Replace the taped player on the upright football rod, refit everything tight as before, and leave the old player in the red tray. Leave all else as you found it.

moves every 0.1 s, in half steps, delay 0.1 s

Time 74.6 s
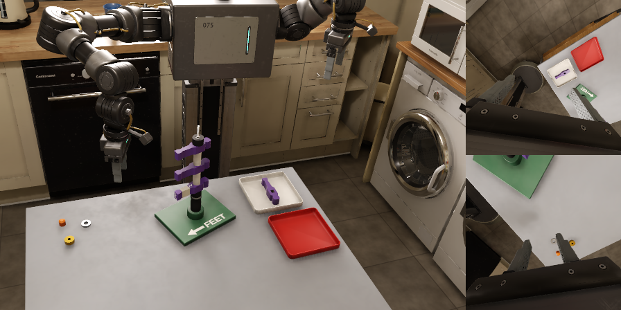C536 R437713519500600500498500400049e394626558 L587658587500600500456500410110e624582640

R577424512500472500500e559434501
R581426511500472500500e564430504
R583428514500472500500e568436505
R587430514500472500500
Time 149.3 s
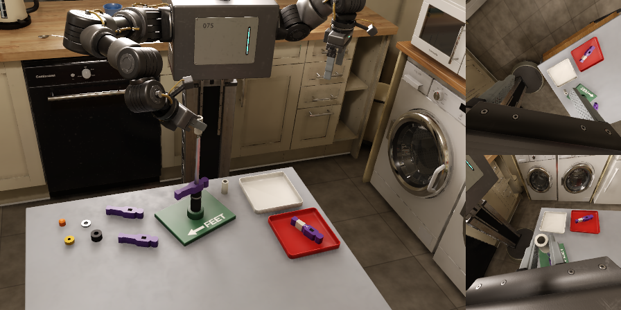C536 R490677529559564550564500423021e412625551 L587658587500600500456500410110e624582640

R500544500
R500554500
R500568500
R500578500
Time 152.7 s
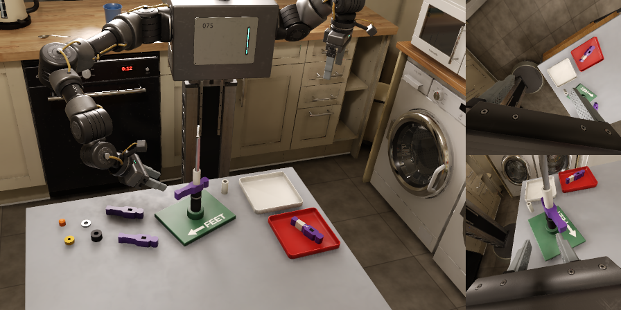C536 R461726524570564531540500408050e389653557 L587658587500600500456500410110e624582640

R410558512500538500500
R408558511500536500500
R409560509500536500500
R413560510500536500500
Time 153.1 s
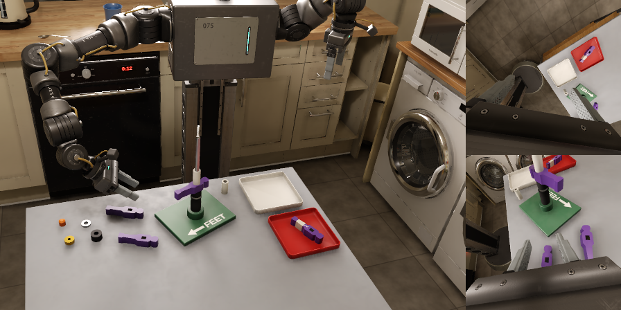C536 R442738526576564511514500401050e371661572 L587658587500600500456500410110e624582640

R431560507500532500500
R458556506498526500500
R487544502498516502500
R506526499
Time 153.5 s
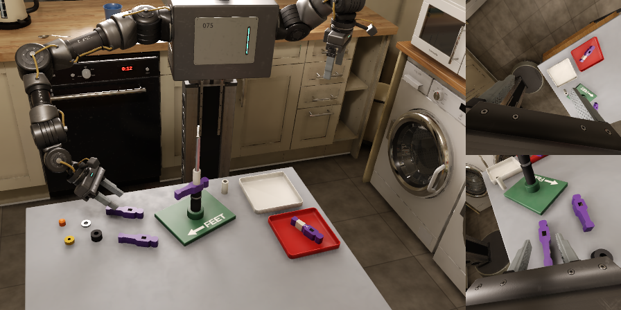C536 R430750527577564495494500400050e363666583 L587658587500600500456500410110e624582640

R511512498
R506504501
hold
hold
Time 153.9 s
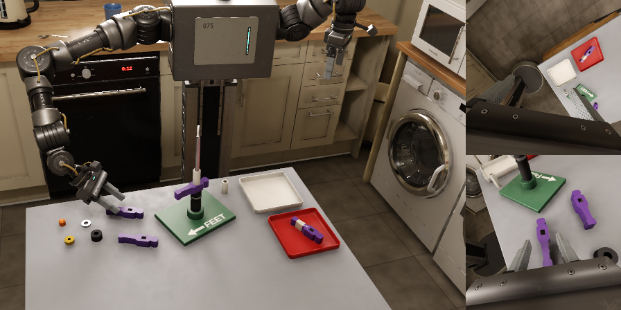C536 R432752527576565494492499400050e363668583 L587658587500600500456500410110e624582640

hold
R513510498
R527522497
R537530497502500498500
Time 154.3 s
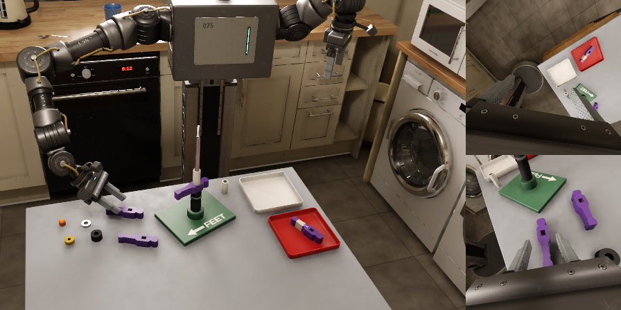C536 R433753527576565494492499400050e363669583 L587658587500600500456500410110e624582640

R535530496
R529524499
R518514499
R510506500
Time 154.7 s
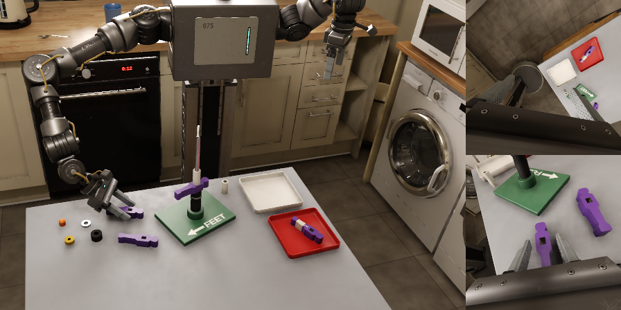C536 R440759527577564495492501400050e367673579 L587658587500600500456500410110e624582640

hold
hold
R500500500500500500460
R500500500500500500460
R500500500500500500460
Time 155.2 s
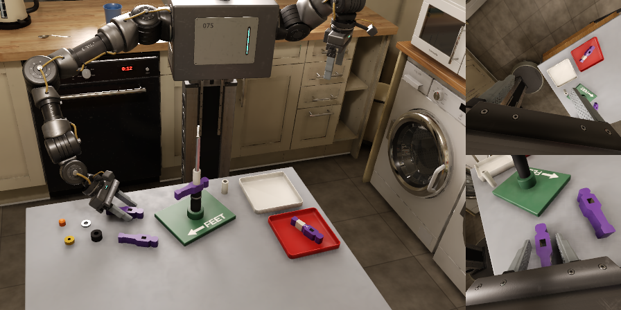C536 R440759526577564494492500400050e368674579 L587658587500600500456500410110e624582640

R500498500500500500460
R500498500500500500467
hold
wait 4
R500480502
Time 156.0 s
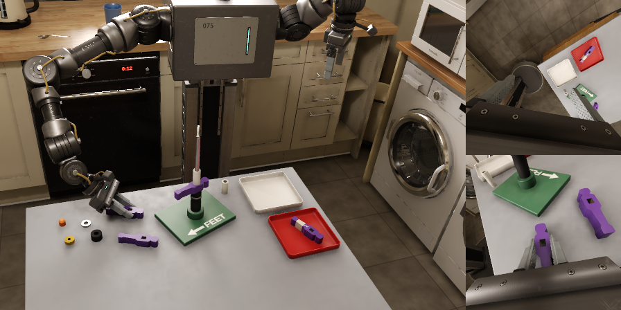C536 R440759526577564494492500400026e368674579 L587658587500600500456500410110e624582640

R500456500
R504434501500498500500e485460505
R512424502500492500500
R522410502500486500500
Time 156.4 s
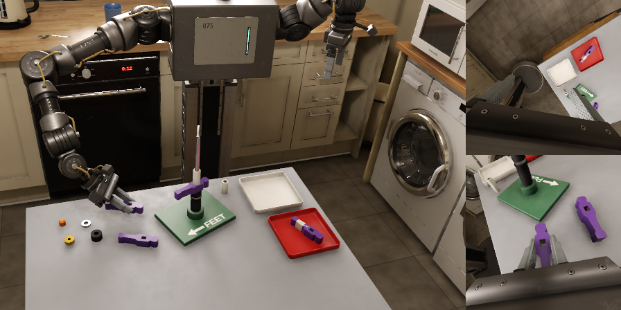C536 R441752526577564494492500400026e366669580 L587658587500600500456500410110e624582640

R532404504500478500500
R538400503500474500500
R540398503500472500500
R542398504500472500500
